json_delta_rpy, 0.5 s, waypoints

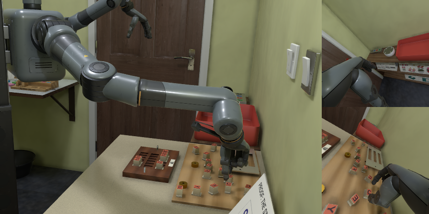R 430 -692 73, 0 0 -100, 93 38 0, 15, tips 17 24 124, 25 68 125, 6 44 75, -13 40 67. L 589 147 413, 0 0 -100, -100 0 0, 96, tips 17 13 122, 29 -106 123, 6 -107 125, -18 -107 121. Camera -250 -1318 506, 54 80 -26, 83 -55 5

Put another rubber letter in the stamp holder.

{"right": {"position": {"x": 2.8, "y": -3.3, "z": -34.5}, "rotation": {"roll": -0.5, "pitch": 0.0, "yaw": -0.2}, "thumb": {"thumb_x": 0.1, "thumb_y": 0.0, "thumb_z": 0.0}, "index": {"index_x": 0.7, "index_y": 0.0, "index_z": 0.0}, "middle": {"middle_x": 0.0, "middle_y": -0.6, "middle_z": -0.6}, "ring": {"ring_x": -0.2, "ring_y": 0.4, "ring_z": -0.4}}, "left": {"position": {"x": -1.1, "y": 0.4, "z": 0.5}}}
